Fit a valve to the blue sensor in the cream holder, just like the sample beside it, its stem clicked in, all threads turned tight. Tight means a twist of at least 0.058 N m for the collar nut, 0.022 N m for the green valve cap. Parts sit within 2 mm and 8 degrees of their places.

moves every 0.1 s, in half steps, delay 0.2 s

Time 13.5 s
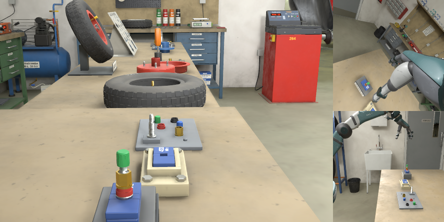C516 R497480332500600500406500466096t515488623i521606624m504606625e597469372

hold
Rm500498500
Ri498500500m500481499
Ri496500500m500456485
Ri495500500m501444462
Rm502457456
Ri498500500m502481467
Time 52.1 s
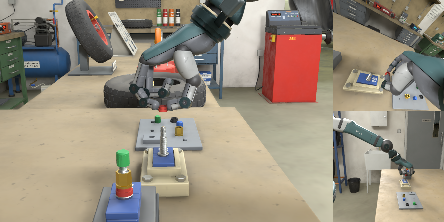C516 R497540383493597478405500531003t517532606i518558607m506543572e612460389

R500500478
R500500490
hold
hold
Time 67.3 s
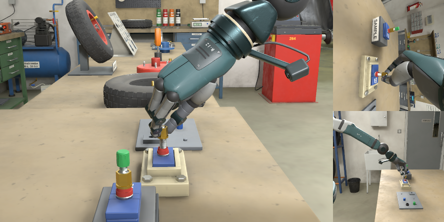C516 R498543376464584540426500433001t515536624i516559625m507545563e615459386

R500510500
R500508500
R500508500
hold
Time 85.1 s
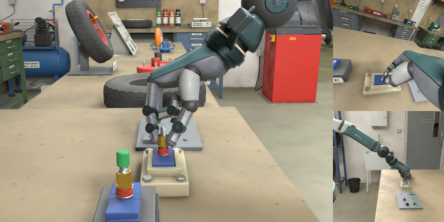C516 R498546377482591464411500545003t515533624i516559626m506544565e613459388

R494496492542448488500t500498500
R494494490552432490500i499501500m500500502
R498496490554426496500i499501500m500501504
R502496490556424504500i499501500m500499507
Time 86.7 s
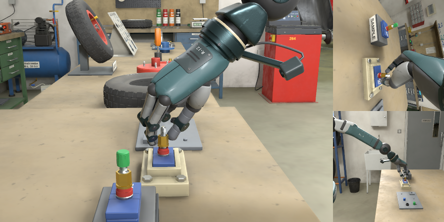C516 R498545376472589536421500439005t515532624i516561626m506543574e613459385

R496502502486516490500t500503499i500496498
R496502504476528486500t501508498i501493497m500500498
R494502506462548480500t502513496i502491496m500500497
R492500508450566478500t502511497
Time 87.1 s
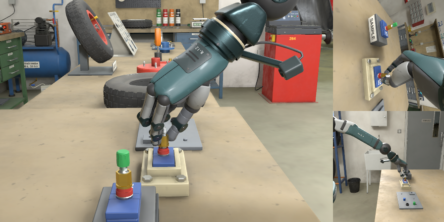C516 R498545376478592533417500445003t515532624i516557626m506543574e611460386

R494500510446576484500t502511497m500500497
R498502512444578492500t502510497m500500497
R502504512444578500500m500500497
R504504510444574506500
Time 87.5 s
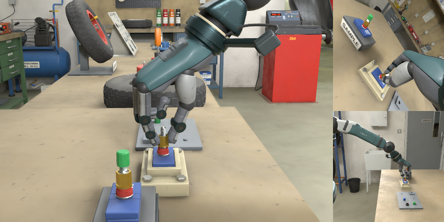C516 R498546376499600503401499490001t514534624i517557625m506544570e609461387

R506504510448564512500t503510497i501490497m500500497
R506506508456552514500
R504504504474530510500
Rm500500497
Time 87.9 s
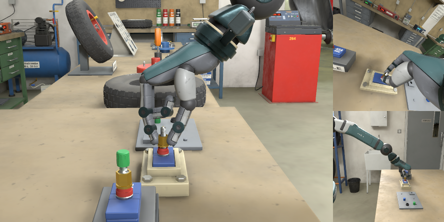C516 R498546377486594468408500539001t514535624i516557626m506544567e613459388

hold
R500502500
Rt502507498i501492497m500501499
R500502500502498500500t500502499i500497499m500500501
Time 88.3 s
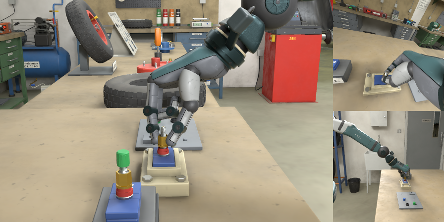C516 R498546377480591462412500547001t515534624i516557626m506544564e614459388

R500500498506494498500t500499500i500501500
R498498498512486494500t500497500i500503500
R496498496518478492500t500496500i500504500
R494496494534460490500
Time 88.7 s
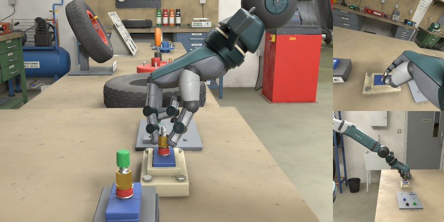C516 R498546377483592464410500544003t515533624i516559626m506544565e613459388

R496496492548440488500t500499500i499504500m500500501
R496496490556428492500m500499505
R498496488556424500500m500500504
R502496488554424508500m500500503
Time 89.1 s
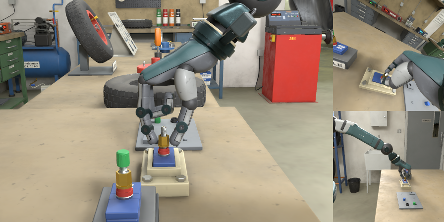C516 R498546377498599488401500512008t515530624i516563626m506544565e609461387

R506500488554426514500m500500502
R506502490550432520500m500500502
R508502492544442522500m500500502
R506500496528466516500m500500502
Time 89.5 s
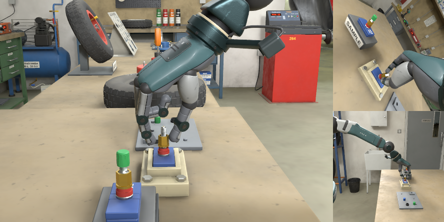C516 R498545376488596524409499458008t515530624i515564626m507543570e611460386

Rm500500502
Rm500500502
Rm500500502
R500500500500500500500t500504500i501494500m500501502
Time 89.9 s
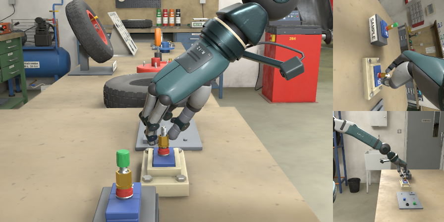C516 R498545376473589536420500440008t515530624i515564626m507543572e613459385

R500502500502496502500
R500502498504494504500i501494500
R500500500500498500500t500504500i500494500
R500500500496506496500t500499500i500494500
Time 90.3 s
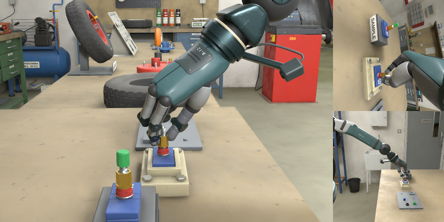C516 R498545376471588537421500439003t515533624i516559626m507544574e613459385

R498502502486516490500t500502499i500496498
R496502504476528486500t501506498i501493497m500500498
R494502506462548480500t502512497i502491496m500500497
R494500508450566478500m500500497
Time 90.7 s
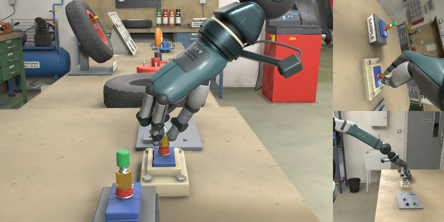C516 R498546376481593531415500448003t514532624i516557626m507544574e611460386

R494502510446574484500m500500497
R498502512444578492500i501490496m500500497
R502504512444578500500m500500497
R504506510444574506500m500500497
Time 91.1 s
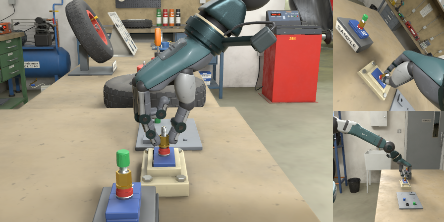C516 R498546376499600498400499497002t514534624i516557625m507544570e609461387

R506504510448564512500
R506506508456552514500i502490497m500500497
R504504504474530510500
hold
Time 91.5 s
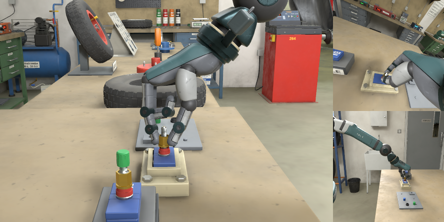C516 R498546377484592465410500543001t514534624i516557625m507544567e613459388

Rt503510497m500500497
R500502500500500502500
hold
hold
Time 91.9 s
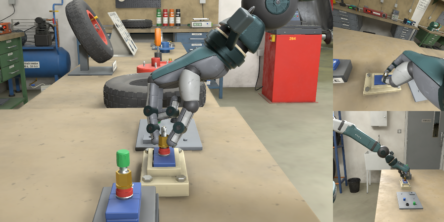C516 R498546377480590462412500547001t514534624i517557626m507544563e614459388

hold
R498500498504496498500t502507498i501492497m500501500
R498500498506492496500t500502499i500497499m500501500
R498500498512488494500t500499500i500501500m500499500
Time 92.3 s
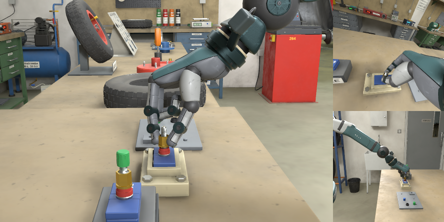C516 R498546377480591463411500546002t515534624i517557626m507544563e614459388

R496498496518480492500t500497500i500503500m500499500
R494496494534460490500t500496500i500504500
R494496490548438488500
R496496490556426492500t500499500i499504500m500500502
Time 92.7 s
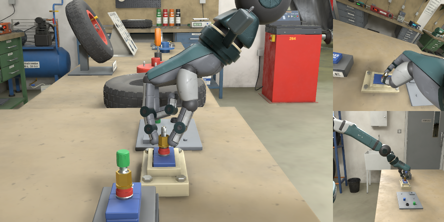C516 R498546377491596474405500531006t514531624i516560625m507544563e611460388

R500498490556424500500m500499505
R502496488554424508500t501501500m500498505
R506498488554426514500m499500507
R506500490550432520500
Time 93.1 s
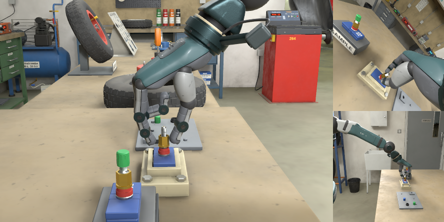C516 R498545376496599512403499477008t515530624i516563626m507543567e609461386

R508502492544444522500m500500504
R506502496526466516500m500500502
R502502498510488506500m500500502
hold
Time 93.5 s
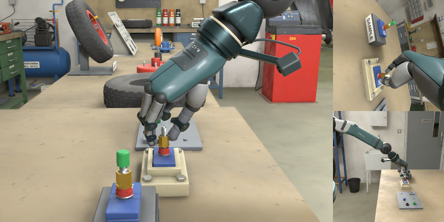C516 R498545376474590535419500441008t515530624i516564626m506543572e613460385

R500500500500500500500m500501502
hold
Rt500504500i500495500
R500500500502498502500
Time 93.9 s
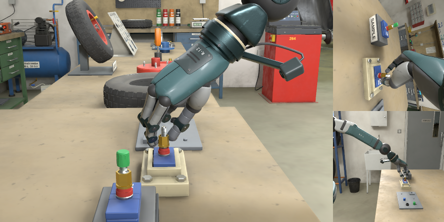C516 R498545376473589536420500440008t515530624i516564626m506544574e613460385

R500500500504496504500t500504500i500494500
R500500500502498500500t500504500i501494500
R498502500496506496500t500499500i500498500
R496502502486516490500t500504499i501495498m500500499
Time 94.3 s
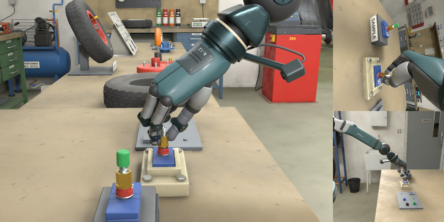C516 R498545376471589537421500439003t515533624i516559626m506544574e613459385

R496502504476528486500t501508497i501492496m500500497
R494502506462548482500t501511496i501490496
R494500508450566478500t502511497m500500497
R494500510446574482500i501491497m500500497
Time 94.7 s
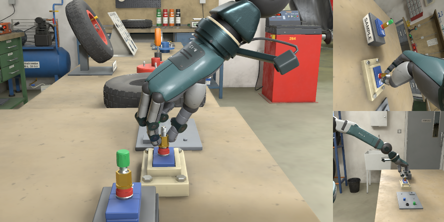C516 R498546376487596525410499457002t514534624i516557625m506544572e610460386

R498502510444578490500m500500497
R502504512444578500500m500500497
R504504512444576508500
R506506508448564514500m500500497
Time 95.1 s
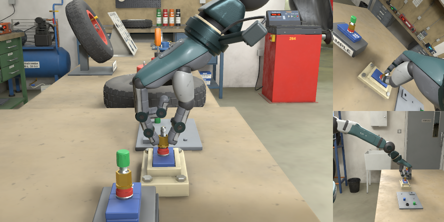C516 R498546376498599488401500511001t514534624i516557625m507544569e609461387

R506506508456552516500
R504504504474530510500
Rm500500497
R500502500
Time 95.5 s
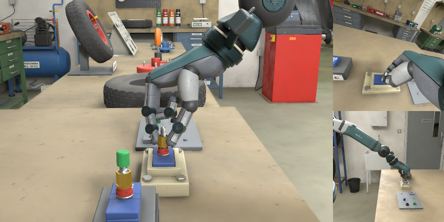C516 R498546377480591463412500547001t515534624i516557625m507544566e613459388

hold
Rt502507498i501493498
R500502500502496498500t500502499i500498499
R500500498506494496500t500499500i500501500m500500501
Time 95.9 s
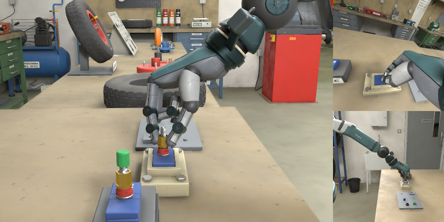C516 R498546377480590462412500547001t515534624i516557625m507544564e614459388

R498500498512488496500t500497500i500503500
R496498496518478494500t500497500i500503500
R494496494534460490500t500497500
R494494492548440488500t500499500i499503500m500500502
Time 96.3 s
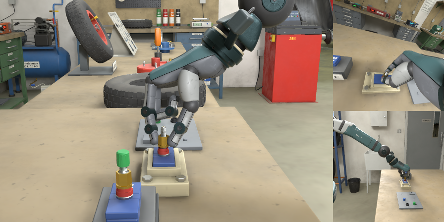C516 R498546377486594468408500539005t515532624i516560625m507544565e612460388

R496496490556428492500m500498504
R500498488556424498500m500498505
R502496488556424508500i500501500m500498504
R506498488554426514500m500500502
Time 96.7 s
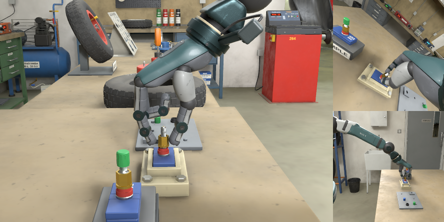C516 R498546376499600503400499490007t515530624i515563625m507543568e609461387

R508500490550432520500t500499500m500500502
R508502492544444522500m500500502
R504502496528466516500
Rm499500502
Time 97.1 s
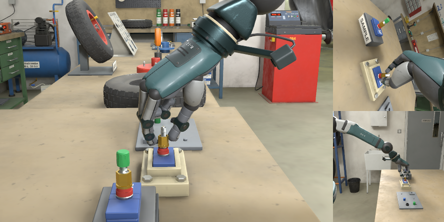C516 R498545376478592533417500445008t515530624i515564625m507542571e612460386

Rm499501502
hold
R502500500500500500500t500504500i500495500m500502502
R502500500502498502500m500501501
R500500500504496504500
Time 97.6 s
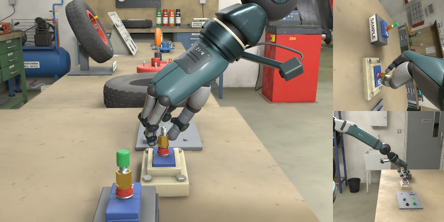C516 R498545376473589536420500440008t515530624i515564625m506543573e613460385

R500502500502498500500t500504500i500495500
R498502500496506496500t500501500i500495500
R496502502486516490500i500498499
R496502504476528486500t501505499i501495498m500500499
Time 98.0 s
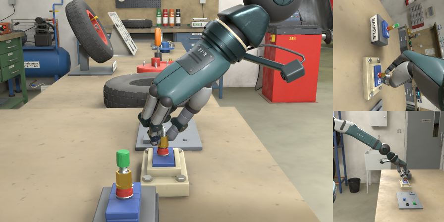C516 R498545376472589537421500439003t515533624i516559626m506543574e613460385

R494502506462548482500t502510497i502492496m500500497
R494500508450566480500t502511497i502491497
R494500510446574482500t502511497i501491497m500500497
R498502510444576490500m500500497
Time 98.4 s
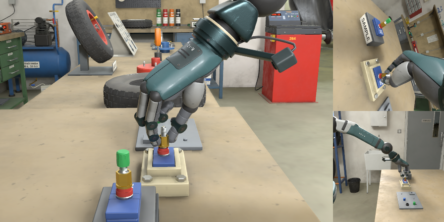C516 R498546376490597521407499463002t514534624i516557625m506544572e609461386

R502504510442578500500m500500497
R504504512444576508500m500500497
R506504510448566512500
R506506508456552514500t503510497m500500497
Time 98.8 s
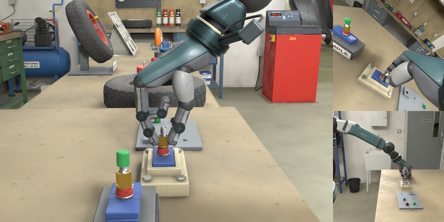C516 R498546376496598483402499518001t514534624i516557625m506544569e611460387

R504504504474530510500
hold
R500502500m500500497
hold
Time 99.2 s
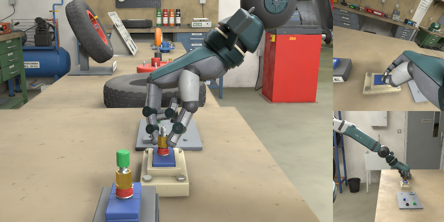C516 R498546377480590462412500547001t515535624i516558625m506544566e614459388

hold
R500500500504496500500t501507498i501492498m500501499
R498500498506492498500t500502499i500497499m500500501
R498500498510488494500t500499500i500501500
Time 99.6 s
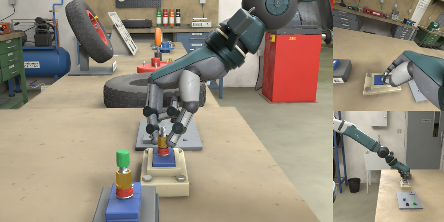C516 R498546377480591462412500547001t515535624i516558625m506544564e614459388

R496498496518480492500t500497500i500503500
R496496494534458490500t500497500i500504500
R494496490548438488500
R496496490554428492500i499503500m500500502
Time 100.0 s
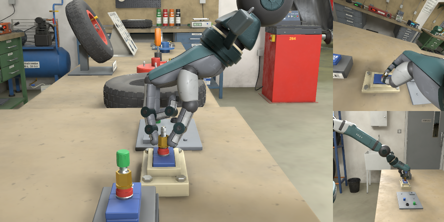C516 R498546377489595471407500536005t515532624i516560625m506544565e611460388

R498498490556424498500m500501504
R502496488556422508500m500500504
R506498488554424514500
R508500490550432520500m500500502
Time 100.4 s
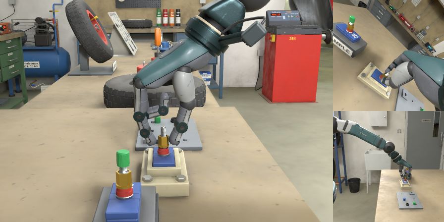C516 R498546376498600507401500483008t515531624i515563626m506544567e609461386

R508502492544444524500m500500502
R504502496526466516500m500500502
R502500498510488506500m500500502
Rm500500502
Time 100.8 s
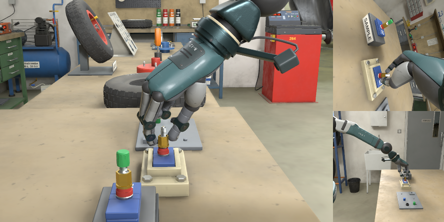C516 R498545376475590535419500442008t515530624i515564626m506544570e613460385

R500500500m500500502
Rm500500502
Rm500500502
hold
hold
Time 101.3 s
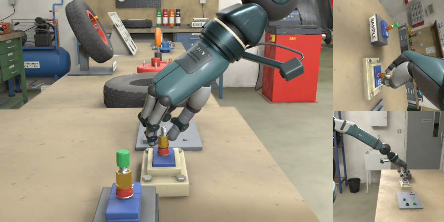C516 R498545376473589536420500440008t515530624i515564626m507544573e613460385

R502502500506492506500t501504500i501495500
R502502498512486510500
R502500498508492506500t500504500i500494500
R500500500498502498500t500501500i500494500
R498502502486516490500i500498500
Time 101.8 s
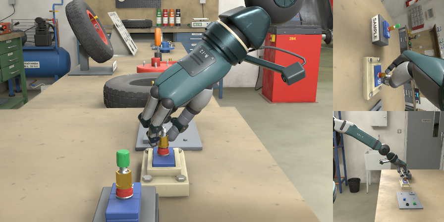C516 R498545376467586539424500435004t515533624i516560626m507544574e614459385

R496502504476528484500t501505499i501495498
R492502506462548478500t501510497i501492496m500500497
R492500508448568476500t502511497i502490496
R494500510442578480500m500500497
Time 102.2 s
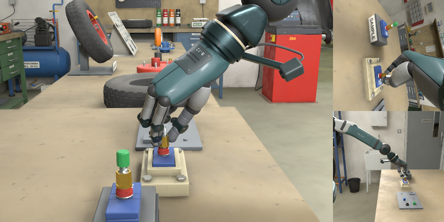C516 R498546376480593531415499447002t515533624i516558626m507544574e611460386

R496500512442580488500t502511497m500500497
R500502512440582498500m500500497
R504504512440580506500m500500497
R506504510446568512500
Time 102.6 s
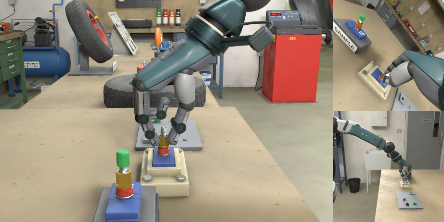C516 R498546376499600495400499501001t514534624i516557625m507544570e609461387

R506504508456554516500i501490497m500500497
R504504506472532512500
hold
Rm500500497
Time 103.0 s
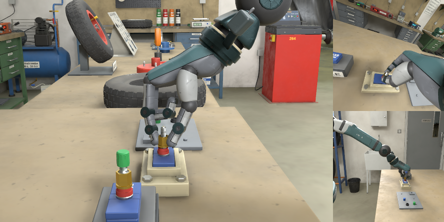C516 R498546377481591464411500545001t514534624i516557625m507544566e614459388

hold
Rt501508498i501493498
R500500498504496498500t500503499i500497499m500500501
R498500498508492496500t500499500i500501500m500500502
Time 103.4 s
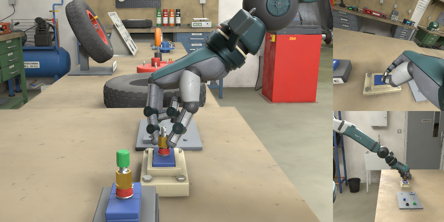C516 R498546377479590462412500547001t515534624i516557625m507544563e614459388

R498500498512486494500t500497500i500503500
R498498496518480492500t500496500i499504500
R496496494534460490500
R494494492548438488500t500499500i499503500m500500502
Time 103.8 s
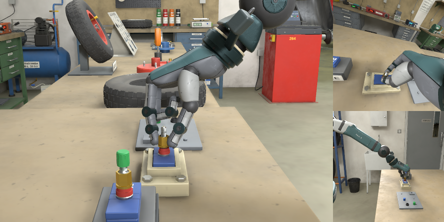C516 R498546377485593467409500541005t515532624i516559626m507544565e612460388

R494496490556426492500i500502500m500499505
R498498488556424498500
R502496488556424508500i500501500m499501504
R506498488554424516500m499500502
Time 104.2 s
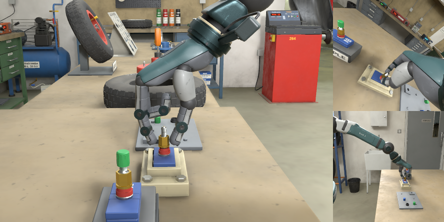C516 R497546377499600498400499497008t515530624i515563626m507544568e609461387

R508502490550432522500m500500502
R508502492544444524500m500499503
R506502496528466516500m500500502
Rm500500502
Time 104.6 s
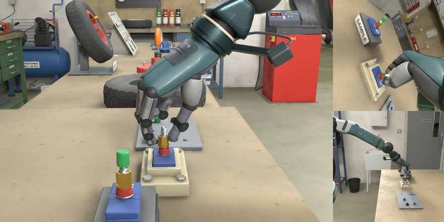C516 R498545376480593531415499448008t515530624i515564626m506544572e612460386

hold
hold
R500500500502498502500t500505500i500494500
R500500500504494502500
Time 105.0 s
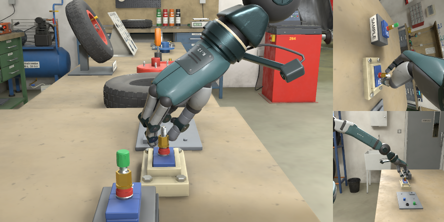C516 R498545376472589536420500440008t515530624i515564626m506543574e613459385

R500500500502498500500i501494500
R500500500496506496500t501500500i501493500
R498502502486516490500t501504499i501495499
R496502502476528486500t501508498i501492497m500500498
